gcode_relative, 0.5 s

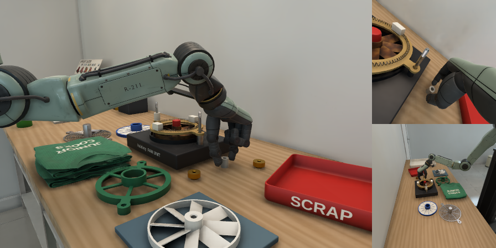R 628 -351 29, 0 0 -100, 98 -18 0, 17, tips 19 30 149, 20 80 151, 8 53 78, -14 50 71. Base. Camera 81 -676 269, 75 62 -24, 63 -77 -2

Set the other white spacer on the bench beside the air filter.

G91 G1 X-0.2 Y0.1 Z82.8 A0.0 B0.0 C0.0 S18.2
M100 (thumb) -0.1 1.5 0.0
M100 (index) 0.0 0.2 -1.0
M100 (middle) 0.1 -0.5 6.1
M100 (ring) 0.1 -1.2 5.5
